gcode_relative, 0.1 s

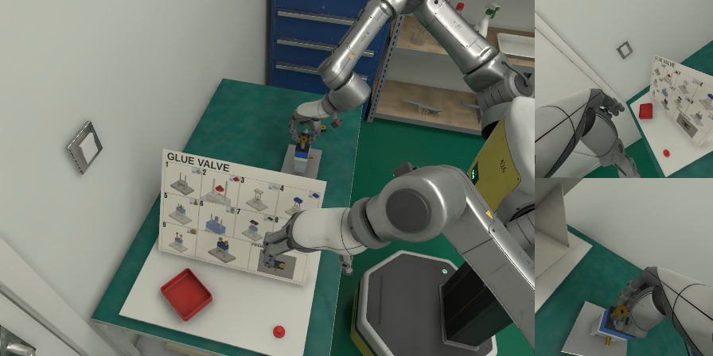R 608 -110 162, 0 -1 -100, 98 -21 0, 17, tips 16 32 134, 25 65 135, 7 66 135, -12 46 60. L 526 422 414, 0 0 -100, -100 0 0, 104, tips 9 10 133, 25 -112 135, 7 -113 135, -11 -113 131. Base. Camera 537 730 963, 13 -63 -77, -97 -23 2

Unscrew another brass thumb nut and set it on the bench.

T1 G91 G1 X-0.6 Y0.4 Z-0.1 A0.2 B0.0 C10.4 S2.0
